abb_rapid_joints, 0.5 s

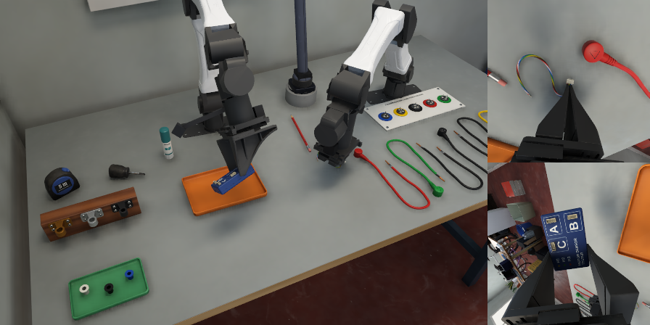R joints 0 -11 115 40 82 -101, 432 -319 166, 58 14 -80, -78 -19 -60, 54. L joints 50 41 73 65 90 -5, 323 -5 14, 2 -1 -100, 82 57 1, 2. Camera 1023 -448 751, -71 17 -68, 26 97 -2
T_ROB_R: MoveAbsJ [0.2,-11.5,115.5,40.1,82.3,-100.7], vmax, fine, tool0;
T_ROB_R: g_MoveTo 54.3;
T_ROB_L: MoveAbsJ [49.9,40.9,73.2,64.7,90.4,-5.4], vmax, fine, tool0;
T_ROB_L: g_MoveTo 1.8;

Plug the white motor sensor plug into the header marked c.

T_ROB_R: g_MoveTo 44.3;
T_ROB_L: MoveAbsJ [49.9,40.6,73.8,63.9,90.4,-5.6], vmax, fine, tool0;
T_ROB_L: g_MoveTo 22.0;
